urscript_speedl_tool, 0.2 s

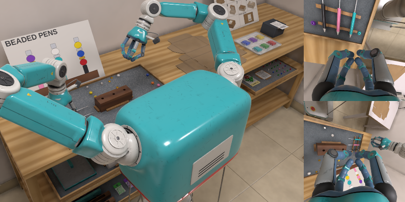R -60 644 1025, -38 77 -51, -90 -44 0, 16, tips 0 -18 120, 12 0 119, 0 12 119, -12 0 119. L -293 784 814, 1 100 0, 100 -1 8, 13, tips 0 17 121, 10 0 120, 0 -10 120, -10 0 119. Base. Camera 930, 4 65 76, 100 -6 0

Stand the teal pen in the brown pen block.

speedl(in_tool([0.000, 0.000, 0.000, 0.00, 0.00, 0.00]), a=5) # right
rq_move(198) # right
set_thumb([0.000, -0.080, 0.046]) # right
set_index([0.131, 0.000, 0.071]) # right
set_middle([0.000, 0.133, 0.071]) # right
set_ring([-0.131, 0.000, 0.071]) # right
speedl(in_tool([0.072, 0.072, 0.120, 0.00, -0.03, 0.29]), a=5) # left
rq_move(206) # left
set_thumb([0.000, 0.047, 0.032]) # left
set_index([0.090, 0.000, 0.047]) # left
set_middle([0.000, -0.091, 0.048]) # left
set_ring([-0.089, 0.000, 0.047]) # left
set_base([0.000, 0.000, 0.00])
